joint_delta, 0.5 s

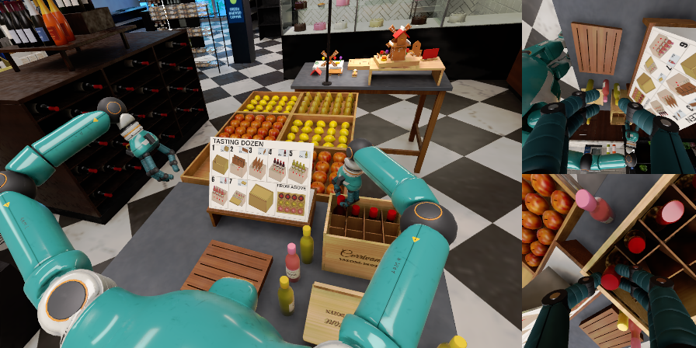R joints 96 48 -84 61 104 -72 165, 633 -194 232, 17 16 -97, -68 -70 -24, 17, tips 0 -17 145, 12 16 146, -12 19 147. L joints 114 91 -90 88 -42 89 23, 436 316 427, 1 -49 -87, 100 1 1, 26, tips 0 22 146, 12 -21 147, -12 -21 147. Torso joints 485. Base. Camera -84 -209 902, 73 31 -61, 31 -94 -11

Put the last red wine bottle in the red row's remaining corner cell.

R464489493503485540502485t500523489i500480491m500476489 L498499499499500499499501t500500500i500500500m500500500 B500500500
